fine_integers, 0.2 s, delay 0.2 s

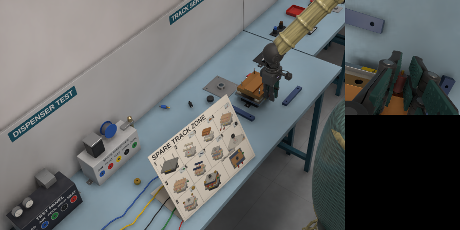R 608 -177 84, 0 -1 -100, -18 98 -1, 14. Base. Camera -333 953 1440, 60 -38 -70, -62 -78 -11
60776,-17663,8400,2851,-31277,123,1422,0,0,0

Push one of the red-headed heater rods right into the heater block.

61236,-17619,8434,2861,-31306,109,0,19,0,3
